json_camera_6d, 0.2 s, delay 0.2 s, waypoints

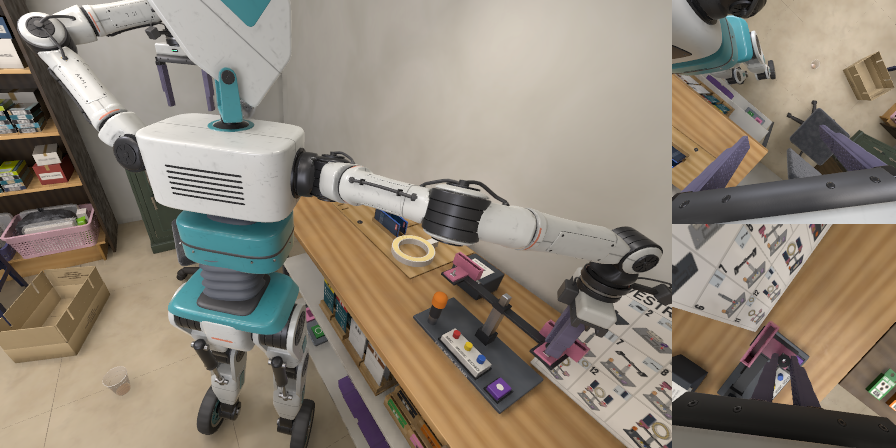R 461 257 633, -6 83 56, -52 45 -73, 22. L -465 -384 961, -6 83 56, -98 -16 13, 128. Base. Camera 720, 6 -83 -56
{"right": {"position": [0.461, 0.257, 0.633], "rotation": [0.852, 0.333, -0.404, -0.520, 0.450, -0.726], "gripper": 0.022}, "left": {"position": [-0.465, -0.384, 0.961], "rotation": [-0.192, 0.540, -0.820, -0.979, -0.157, 0.126], "gripper": 0.128}, "base": [0.000, 0.000, 0.000]}

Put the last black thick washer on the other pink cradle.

{"right": {"position": [0.461, 0.264, 0.638], "rotation": [0.852, 0.333, -0.404, -0.520, 0.450, -0.726], "gripper": 0.014}, "left": {"position": [-0.465, -0.384, 0.961], "rotation": [-0.192, 0.540, -0.820, -0.979, -0.157, 0.126], "gripper": 0.128}, "base": [0.000, 0.000, 0.000]}
